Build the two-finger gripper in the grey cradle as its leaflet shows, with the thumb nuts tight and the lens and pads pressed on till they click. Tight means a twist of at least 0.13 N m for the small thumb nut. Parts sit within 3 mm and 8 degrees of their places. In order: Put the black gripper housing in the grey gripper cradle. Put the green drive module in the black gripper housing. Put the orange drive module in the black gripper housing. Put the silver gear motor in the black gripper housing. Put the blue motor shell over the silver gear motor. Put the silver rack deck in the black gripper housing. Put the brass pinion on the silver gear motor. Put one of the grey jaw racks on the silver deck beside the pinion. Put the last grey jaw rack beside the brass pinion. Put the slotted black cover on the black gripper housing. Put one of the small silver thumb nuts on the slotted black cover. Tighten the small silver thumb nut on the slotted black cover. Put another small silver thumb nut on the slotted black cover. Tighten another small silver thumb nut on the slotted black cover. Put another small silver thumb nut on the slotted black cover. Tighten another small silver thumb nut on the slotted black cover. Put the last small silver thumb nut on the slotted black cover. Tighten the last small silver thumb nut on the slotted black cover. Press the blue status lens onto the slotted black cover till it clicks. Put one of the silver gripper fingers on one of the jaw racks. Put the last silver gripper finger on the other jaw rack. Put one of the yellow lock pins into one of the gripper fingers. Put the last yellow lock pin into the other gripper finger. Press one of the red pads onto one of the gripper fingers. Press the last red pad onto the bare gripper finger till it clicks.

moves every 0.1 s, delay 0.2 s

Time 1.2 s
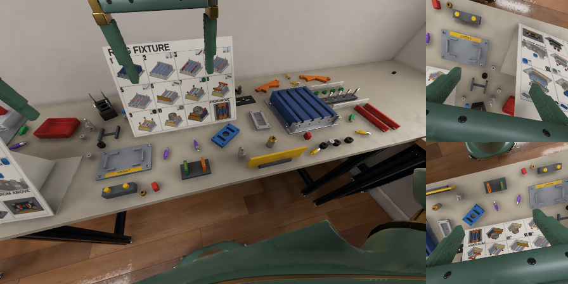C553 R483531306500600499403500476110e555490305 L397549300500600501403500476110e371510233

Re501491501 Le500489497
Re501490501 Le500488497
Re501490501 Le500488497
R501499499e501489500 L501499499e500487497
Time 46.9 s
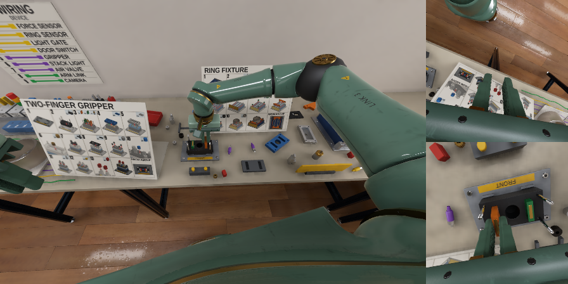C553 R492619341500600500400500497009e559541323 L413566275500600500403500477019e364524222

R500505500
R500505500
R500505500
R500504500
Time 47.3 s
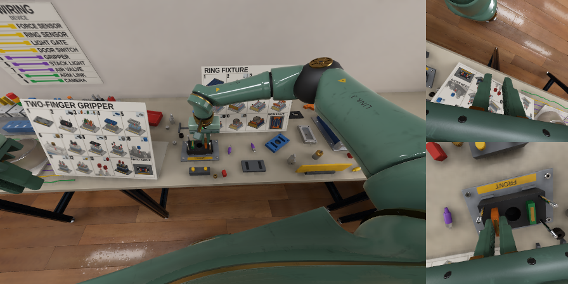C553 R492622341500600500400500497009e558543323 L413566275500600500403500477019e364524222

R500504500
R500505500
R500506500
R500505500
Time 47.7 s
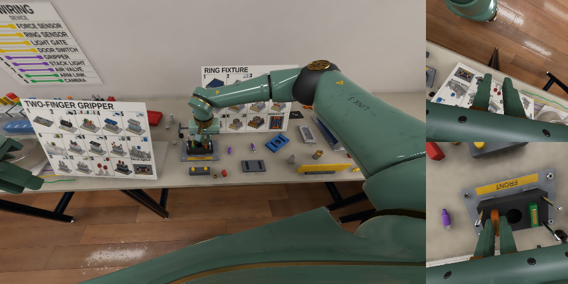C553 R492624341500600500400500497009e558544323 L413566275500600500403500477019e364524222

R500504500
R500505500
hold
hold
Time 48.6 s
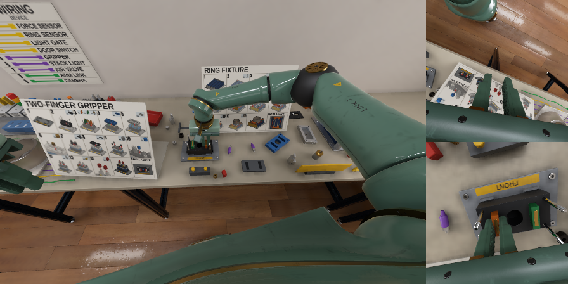C553 R492625341500600500400500497009e557545323 L413566275500600500403500477019e364524222

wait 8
R500500500500500500514
R500500500500500500510
hold
hold
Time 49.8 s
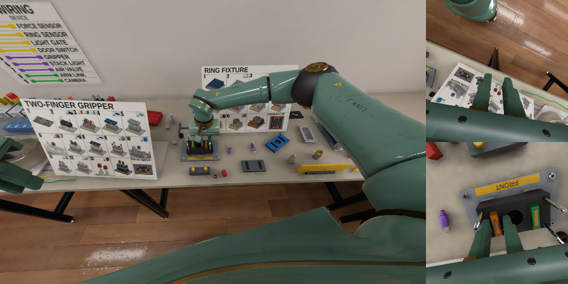C553 R492625341500600500400500497022e557545323 L413566275500600500403500477019e364524222

R500492499
R500479500
R502469500500501500500
R506467499500502500500
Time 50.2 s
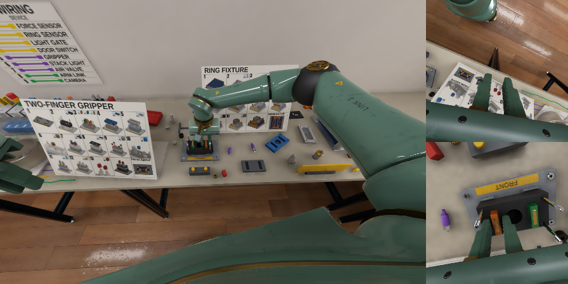C553 R492624341500600500400500497019e558544323 L413566275500600500403500477019e364524222

R516472498500503500506
R534481496500506500500
R547489494500508500500
R552495493499508500500
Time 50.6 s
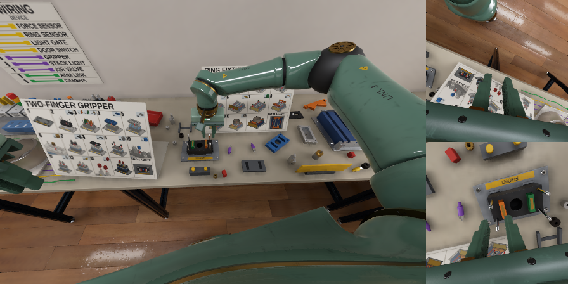C553 R497610341500600500400500501025e563536323 L413566275500600500403500477019e364524222

R553499493499508500500
R553500493499508500500
R553500494499508500505
R554501494500508499500
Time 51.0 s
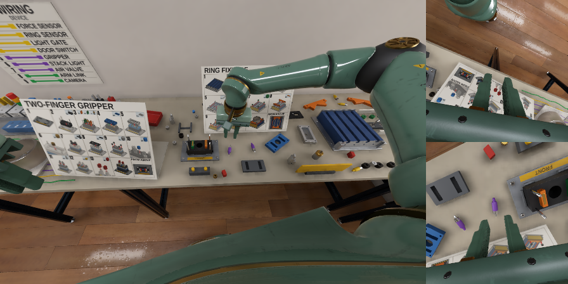C553 R519608338499600500401499514025e584533318 L413566275500600500403500477019e364524222

R554501493500508499500
R553500493499508499500
R553500494499508499500
R554501494500508500500
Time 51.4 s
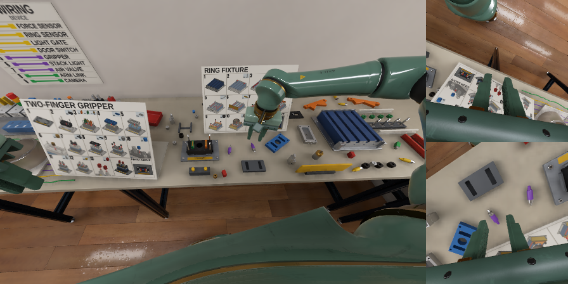C553 R543608335499600500403499526030e605533307 L413566275500600500403500477019e364524222

R554501494500508500505
R553500494500507499500
R553500493499507499500
R553500494499508499500
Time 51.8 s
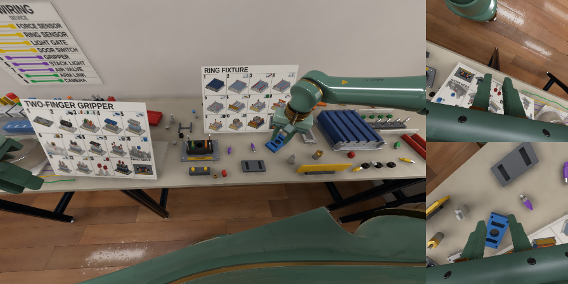C553 R566608333499600500407499537035e621534291 L413566275500600500403500477019e364524222

R554501495500508499500
R554501494500508499500
R553501494500508499505
R552501494500508499500
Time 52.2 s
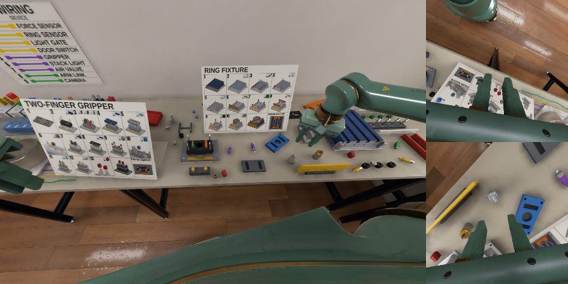C553 R589608330499600500412499547035e631538274 L413566275500600500403500477019e364524222

R543505495500507499500
R528514497499506499500
R515516499500504499500
R506508500500502499500
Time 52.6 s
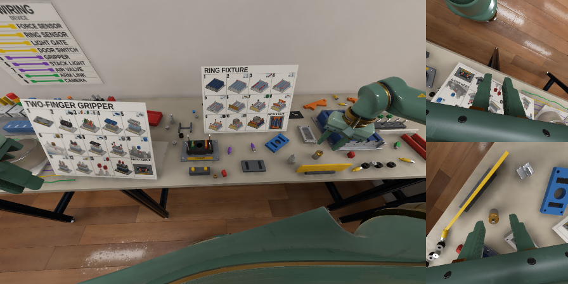C553 R609610328499600500418499557040e634540261 L413566275500600500403500477019e364524222

R501501499500501499503
hold
R500500500500500500495
hold
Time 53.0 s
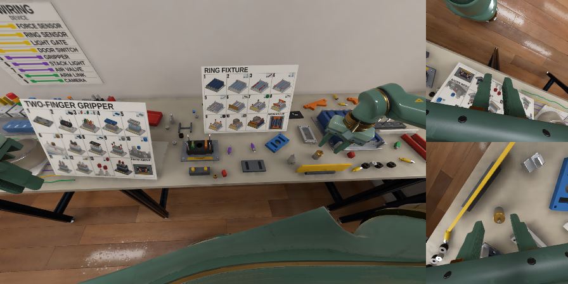C553 R611613327500600500420500559043e635541261 L413566275500600500403500477019e364524222

hold
hold
R503506503500494500500
R506512507500487500500
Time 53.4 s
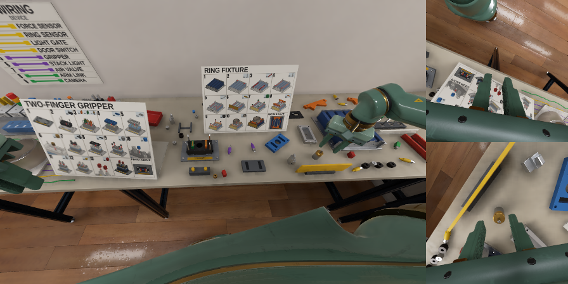C553 R611613327500600500420500559038e635541261 L413566275500600500403500477019e364524222

R506515509500485500500
R506513508500487500500
R504507504500492500500
R501502501
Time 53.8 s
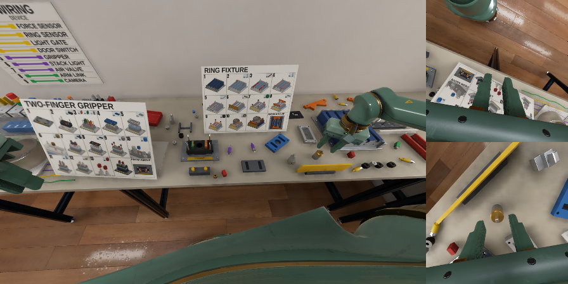C553 R613619330500600499410500544038e634540264 L413566275500600500403500477019e364524222

R500500500
hold
R500501500
R500508500501502500500
R500517499501503500500
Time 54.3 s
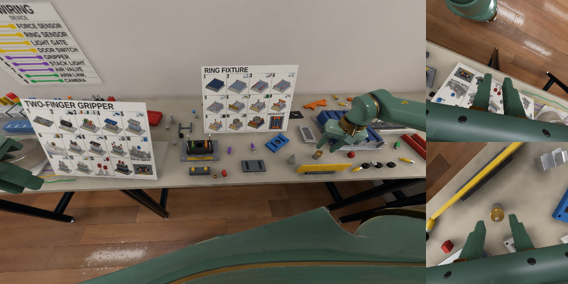C553 R614620331500600499408500540038e633540266 L413566275500600500403500477019e364524222

R500521499
R500519500
R500511500
R500503500500500500500
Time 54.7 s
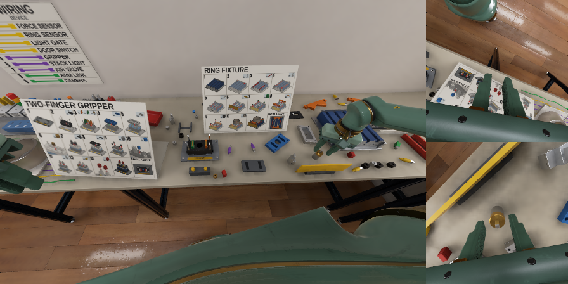C553 R614626331500600500409500542038e633540268 L413566275500600500403500477019e364524222

hold
R500499499500500500462
hold
hold
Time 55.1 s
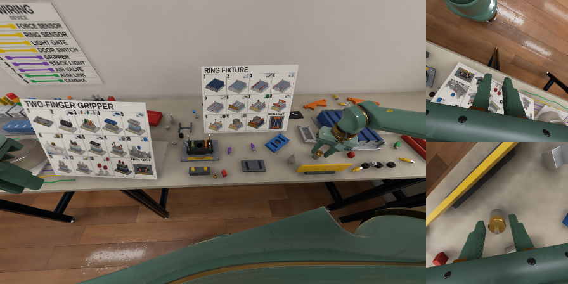C553 R614629331500600500409500542038e632540269 L413566275500600500403500477019e364524222

hold
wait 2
R500485500
R500468500
R500455500500504500500
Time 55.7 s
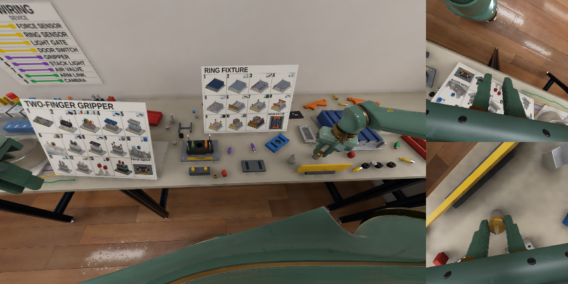C553 R614629331500600500409500542024e632540269 L413566275500600500403500477019e364524222

R498449500500508500500
R488451501499511500500
R475458502499513500500
R460474503500513500500
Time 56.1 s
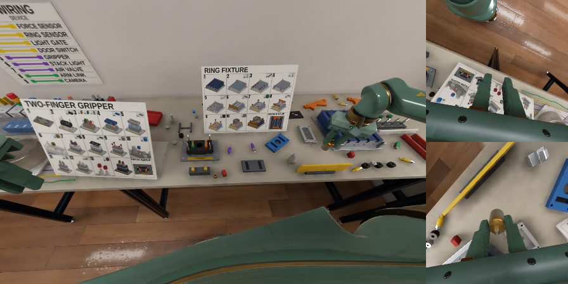C553 R613609331500600501413499549024e634540263 L413566275500600500403500477019e364524222

R449490504500512500500
R445498504500511500500
R444500504500511500500
R444499503500512501500e484492536
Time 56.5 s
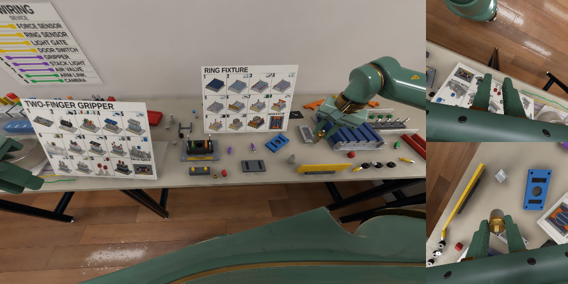C553 R595600333501600500424500565024e633538269 L413566275500600500403500477019e364524222

R444499503500512501500e481489537
R445499504500511501500
R445500504500511501500
R444499504500511501500
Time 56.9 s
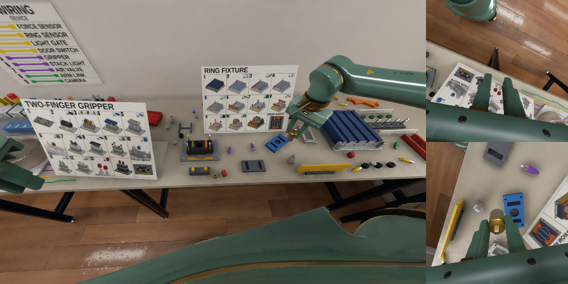C553 R571600335501600500437501577024e625535285 L413566275500600500403500477019e364524222

R444499503500511501500
R444499503501512501500
R444500504501512501500
R444500504500511500500
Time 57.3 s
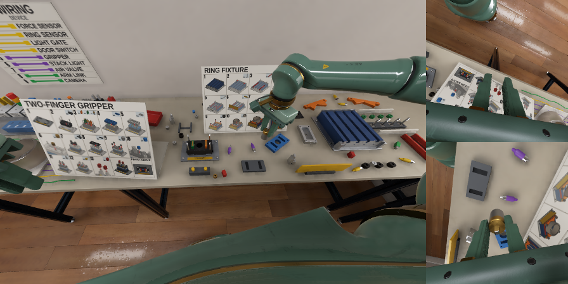C553 R547600336501600500451501587024e612533301 L413566275500600500403500477019e364524222

R445499504500511500500
R444499504501511501500
R444500504501511501500
R444500504501512501500
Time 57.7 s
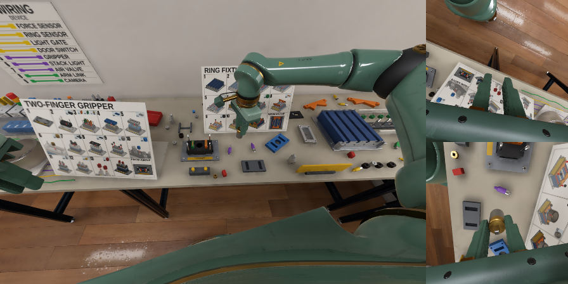C553 R522600338501600499467501594024e593534315 L413566275500600500403500477019e364524222

R445499504501512501500
R446500504501511501500
R450502503501511501500
R464510502501509500500
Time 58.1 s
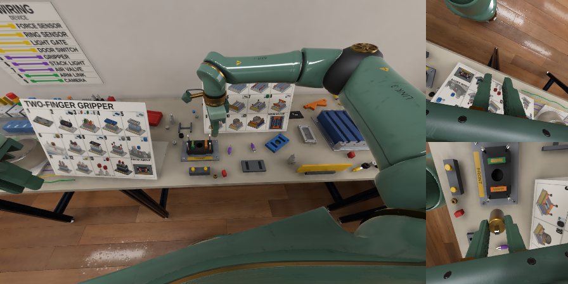C553 R498600340501600500484501599024e571536322 L413566275500600500403500477019e364524222

R480517501501507500500
R492513501500505501500
hold
hold
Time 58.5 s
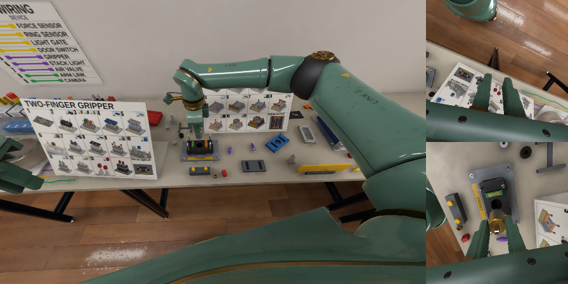C553 R485605341501600500496500600024e555540323 L413566275500600500403500477019e364524222

hold
R500507499
R501514499
R501517499
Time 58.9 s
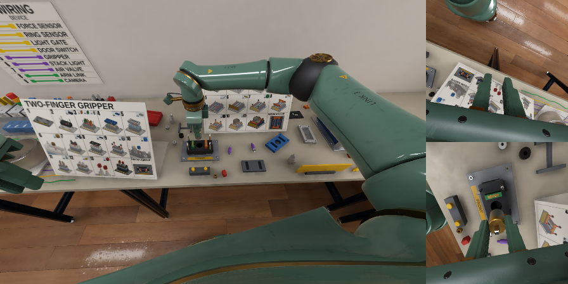C553 R485606341500600500497500600024e555541323 L413566275500600500403500477019e364524222

R501518499
R501518499
R500515499
R500508500
